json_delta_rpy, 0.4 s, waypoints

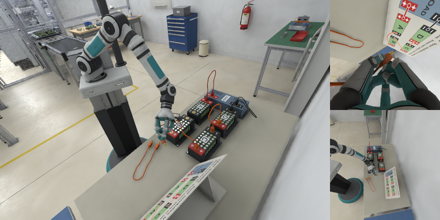R 606 252 196, 67 -47 -57, 39 -43 81, 13, tips 0 -14 152, -14 5 113, 6 14 150, -6 12 147, 21 7 89. Base. Camera 1119 141 805, -74 21 -64, 36 92 -12

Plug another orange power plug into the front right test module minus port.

{"arm": {"position": {"x": -53.6, "y": 77.2, "z": 6.3}, "rotation": {"roll": -18.5, "pitch": 17.6, "yaw": 32.5}, "grip": 0.00, "thumb": {"thumb_x": 0.0, "thumb_y": 34.8, "thumb_z": -23.2}, "index": {"index_x": -5.1, "index_y": 1.7, "index_z": -9.5}, "middle": {"middle_x": -11.2, "middle_y": -19.4, "middle_z": -12.8}, "ring": {"ring_x": 8.5, "ring_y": -20.0, "ring_z": -12.6}, "little": {"little_x": -1.1, "little_y": -0.4, "little_z": 5.0}}, "base": {"forward": -0.1, "left": -0.1, "turn_left": 0.0}}
